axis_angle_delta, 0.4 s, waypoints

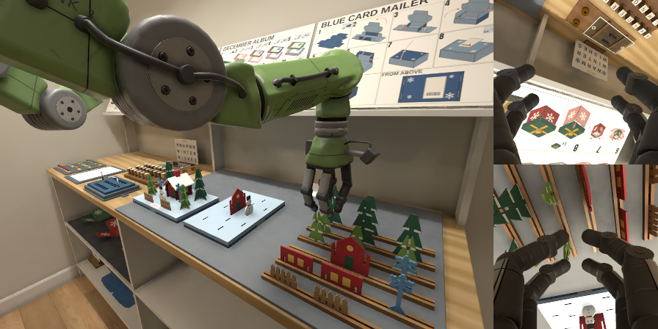R 525 -298 126, 0 1 -100, -97 24 1, 12, tips 19 -14 146, 18 14 147, -18 14 147, -18 -14 146. L 609 424 345, 59 25 -77, -52 84 -12, 85, tips 18 50 147, 18 -51 146, -18 -51 146, -18 51 146. Base. Camera 85 -446 348, 75 61 -27, 62 -78 -5

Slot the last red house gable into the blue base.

right position: -0.6 -4.8 0.0; rotation: -0.02 0.01 1.00 13.2; thumb: 0.0 0.0 0.0; index: 0.0 0.0 0.0; middle: 0.0 0.0 -0.1; ring: 0.0 0.0 0.0
left position: 0.0 0.0 0.0; rotation: 0.21 0.46 -0.86 0.1; gripper: 8.5; thumb: 0.0 -0.1 0.0; index: 0.0 0.0 0.0; middle: 0.0 0.0 0.0; ring: 0.0 0.0 0.0
